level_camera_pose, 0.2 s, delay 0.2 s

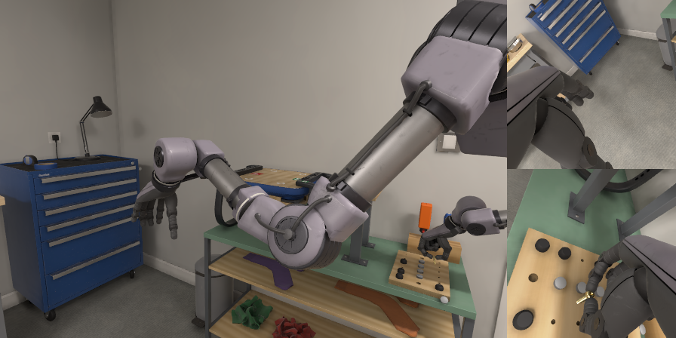R 648 467 908, 13 99 -3, -54 10 84, 0, tips 16 35 108, 22 55 110, 5 44 68, -11 41 61, -27 39 55. L -223 269 666, 0 100 0, 66 0 -75, 96, tips 15 12 123, 26 -105 124, 5 -106 125, -16 -106 122, -40 -102 103. Base. Camera 1263, 0 17 99, 100 -2 0
R662617477513599497446510584000t500500500i500500500m500500500r500500500l500500500 L444567417500600500566500425096t500500500i500500500m500500500r500500500l500500500 B500500500

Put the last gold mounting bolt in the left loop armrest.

R653596488521598505453506588000t501503499i500497498
